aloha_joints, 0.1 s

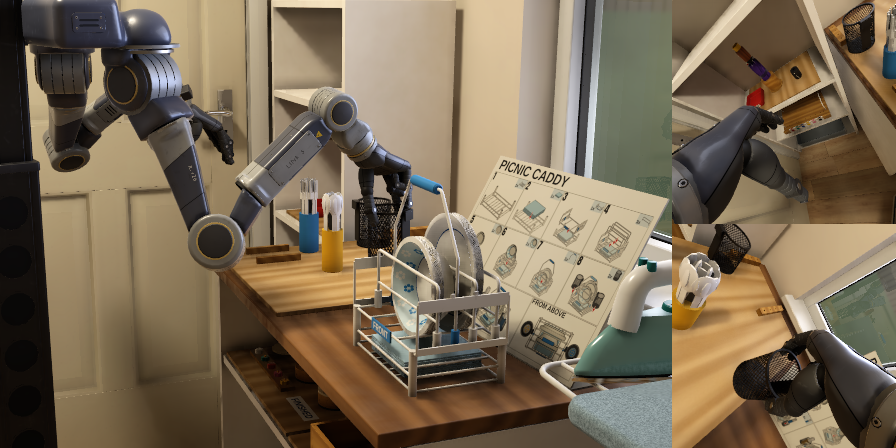R joints 62 34 -36 107 36 -92 -29, 477 -377 158, 11 -19 -98, 96 29 5, 69, tips 15 5 124, 24 89 126, 6 89 125, -10 42 56, -22 42 51. L joints 69 50 -74 131 38 -98 38, 405 221 177, 0 0 -100, -100 0 0, 96, tips 15 12 123, 21 -106 124, 4 -106 125, -13 -107 122, -28 -104 102. Torso joints 561. Base. Camera -526 -1711 530, 54 81 -23, 83 -55 0
[1.199, 0.873, -1.299, 2.289, 0.657, -1.707, 0.667, 1.00, 0.015, 0.012, 0.123, 0.021, -0.106, 0.124, 0.004, -0.106, 0.125, -0.013, -0.107, 0.122, -0.028, -0.104, 0.102, 1.081, 0.590, -0.636, 1.871, 0.624, -1.601, -0.504, 0.72, 0.015, 0.005, 0.124, 0.024, 0.089, 0.126, 0.006, 0.089, 0.125, -0.010, 0.042, 0.056, -0.022, 0.042, 0.051, 0.561, 0.000, 0.000, 0.000]

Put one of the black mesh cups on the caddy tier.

[1.199, 0.874, -1.299, 2.289, 0.657, -1.708, 0.667, 1.00, 0.015, 0.012, 0.123, 0.021, -0.106, 0.124, 0.004, -0.106, 0.125, -0.013, -0.107, 0.122, -0.028, -0.104, 0.102, 1.163, 0.579, -0.631, 1.925, 0.566, -1.648, -0.429, 0.56, 0.015, 0.022, 0.124, 0.024, 0.080, 0.126, 0.006, 0.080, 0.124, -0.010, 0.042, 0.057, -0.022, 0.042, 0.051, 0.561, 0.000, 0.000, 0.000]
